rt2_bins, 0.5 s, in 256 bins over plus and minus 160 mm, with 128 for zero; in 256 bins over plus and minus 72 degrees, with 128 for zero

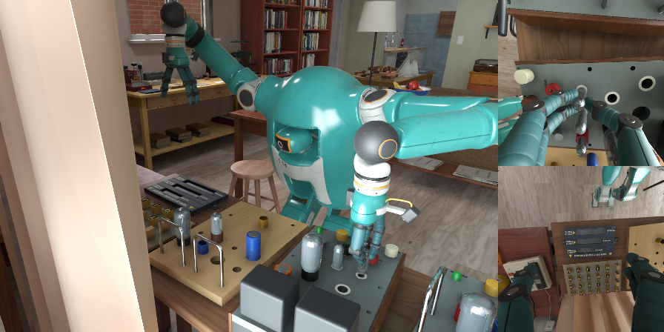R 363 -299 321, 0 0 -100, 0 100 0, 126, tips 0 -75 146, 12 74 147, -12 74 147. L 467 386 111, -9 0 -100, 99 5 -9, 6, tips 0 12 144, 12 -12 146, -12 -11 146. Base. Camera 1058 603 520, -70 -61 -36, -66 75 1

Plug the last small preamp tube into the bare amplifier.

0 128 128 128 128 128 128 0 128 128 128 128 128 128 128 128 128 128 128 118 128 128 128 255 128 128 129 128 129 128 128 128 128 128 128 128
